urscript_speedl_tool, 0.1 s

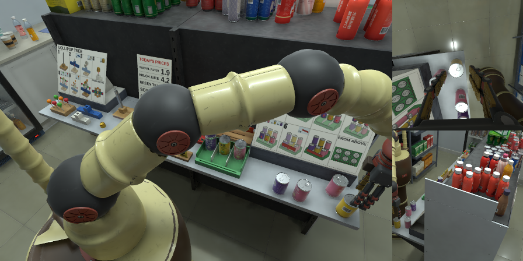R 508 700 382, -1 100 0, -51 -1 -86, 64. Base. Camera 1702, -4 69 72, 100 6 0

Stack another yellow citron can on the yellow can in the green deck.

speedl(in_tool([-0.002, 0.000, 0.031, 0.00, 0.00, 0.00]), a=5)
rq_move(132)
set_base([0.000, 0.000, 0.00])
